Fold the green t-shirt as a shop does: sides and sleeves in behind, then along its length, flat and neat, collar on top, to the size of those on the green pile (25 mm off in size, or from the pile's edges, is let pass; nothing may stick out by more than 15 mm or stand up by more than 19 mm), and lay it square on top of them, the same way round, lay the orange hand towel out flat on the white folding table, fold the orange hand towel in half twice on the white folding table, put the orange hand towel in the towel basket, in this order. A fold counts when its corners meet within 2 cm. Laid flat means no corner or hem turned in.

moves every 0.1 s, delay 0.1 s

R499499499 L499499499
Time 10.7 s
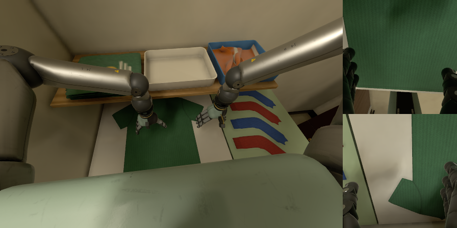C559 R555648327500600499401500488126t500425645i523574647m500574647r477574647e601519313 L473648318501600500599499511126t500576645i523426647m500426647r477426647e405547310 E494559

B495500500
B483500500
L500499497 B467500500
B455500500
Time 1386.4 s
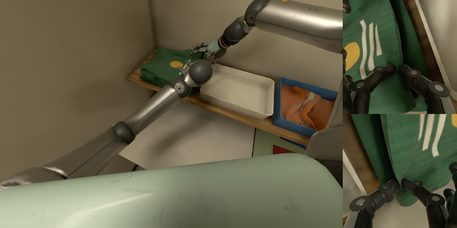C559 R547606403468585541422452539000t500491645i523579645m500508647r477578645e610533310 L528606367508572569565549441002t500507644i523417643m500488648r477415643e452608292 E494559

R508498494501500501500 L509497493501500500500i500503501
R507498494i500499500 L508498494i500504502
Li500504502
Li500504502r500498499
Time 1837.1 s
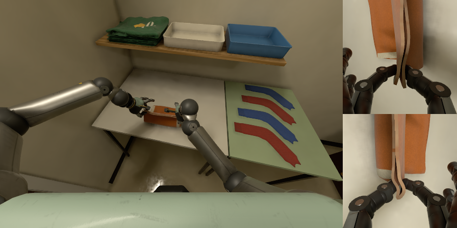C553 R511645357488588547505454589001t500490645i523578645m500509647r477577645e563632265 L460644367530588538468547418000t500510645i523422645m500492647r477422645e380571294 E500553

hold
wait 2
R502502504499501500500 L501502504499499501500
R503505509498502500500 L503505509498498501500
R503506511497503500500 L504507511497498501500
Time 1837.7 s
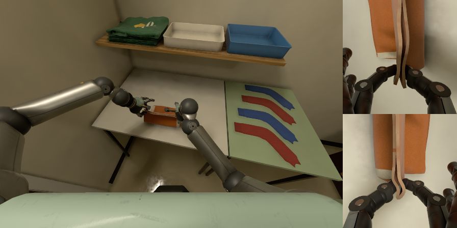C553 R511647359489588545506455589001t500490645i523578645m500509647r477577645e561632266 L460645369529588537469545417000t500510645i523422645m500492647r477422645e382572296 E500553

R503506512497502500500 L503507511497498501500
R503507512497502500500 L503507512497498501500
R503507512497503501500 L504508512497497502500
R504508513497503500500 L504509512497497502500
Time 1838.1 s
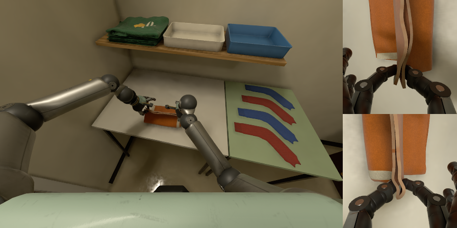C553 R512650363490590542509459591001t500490645i523578645m500509647r477577645e557631268 L461649373527590534470541414000t500510645i523422645m500492647r477422645e386573299 E500553

R504509514497503500500 L505509513496497501500
R504509515497503501500 L504509513496497501500
R503510515496503501500 L504510514496497502500
R503511515496503500500 L504511514497498502500
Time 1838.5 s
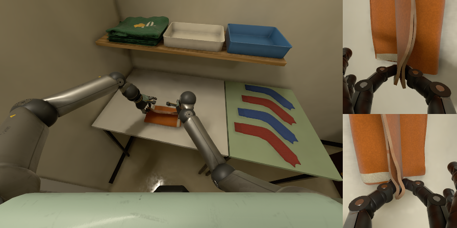C553 R513654370491592537514464592001t500490645i523578645m500509647r477577645e552630271 L463653379524593530474535410000t500510645i523422645m500492647r477422645e394574305 E500553

R504511515497503500500 L505511514497498501500
R504510514497503501500 L505511513497497501500
R504511514497503501500 L504510513497497501500
R504511514497503501500 L504510513497497501500
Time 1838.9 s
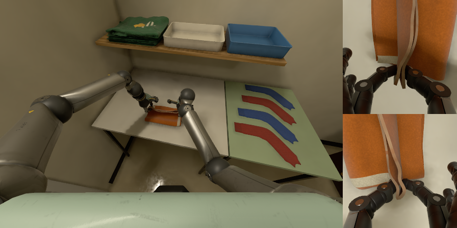C553 R515659377492594532518470594001t500490645i523578645m500509647r477577645e546627276 L464659386521594525476530408000t500510645i523422645m500493647r477422645e403575310 E500553

R504510513497503500500 L504510512497498501500
R504509512497502500500 L504509511497499501500
R504508512497502501500 L503508512498499501500
R504507512498501501500 L503508511498499501500
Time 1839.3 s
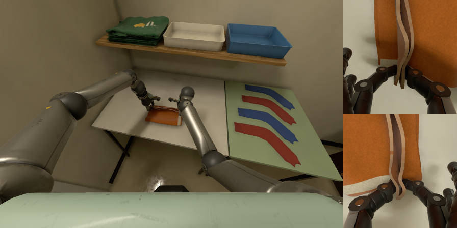C553 R516664383492596528521475594001t500490645i523578645m500509647r477577645e542623281 L466664391520596521478525406000t500510645i523422645m500493646r477422645e414575314 E500553

R504507511498500500500 L503508510498499501500
R504507510498500500500 L504508509497500501500
R503506510498500501500 L503506508
L502502504
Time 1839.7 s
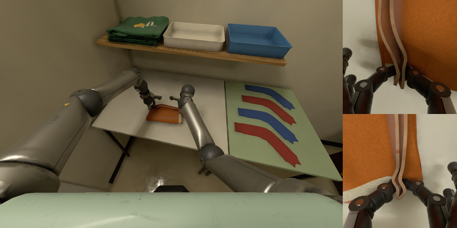C553 R517668389491597524522479595001t500490645i523578645m500509647r477577645e539618287 L467668397519597517478521405000t500510645i523422645m500493646r477422645e430575318 E500553

R501500501 L500499500
hold
hold
hold
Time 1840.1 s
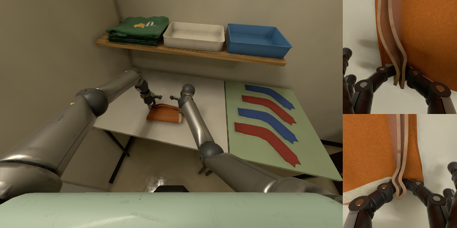C553 R518669389491597524522479595001t500490645i523578645m500509647r477577645e539617288 L467668398518597517478521405000t500510645i523422645m500493646r477422645e432575318 E500553

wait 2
L500499497
hold
L500499497
hold
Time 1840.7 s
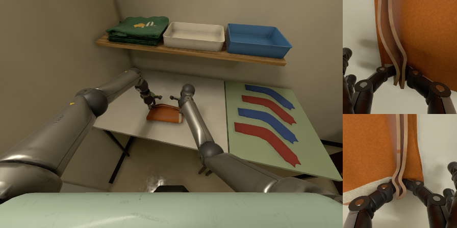C553 R518669389491597524522479595001t500490645i523578645m500509647r477577645e538617288 L467668397518597518478521405000t500510645i523422645m500493646r477422645e431575318 E500553

hold
R500496498 L500495497
R500492497501500500500 L500492497
R500490496 L499490497501499500500
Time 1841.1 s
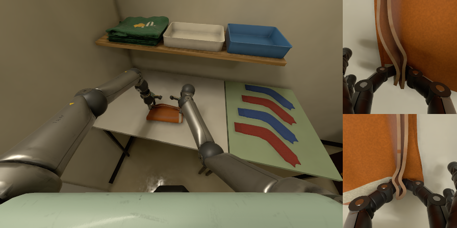C553 R517668389491597524522479595001t500490645i523578645m500509647r477577645e538617287 L467668397518597517478521405000t500510645i523422645m500493646r477422645e430575318 E500553

R500491496501500499500 L499489496
R499490497 L499489496501500500500
R499490497501500500500 L500489497
R500488498502501500500 L500489497501500500500
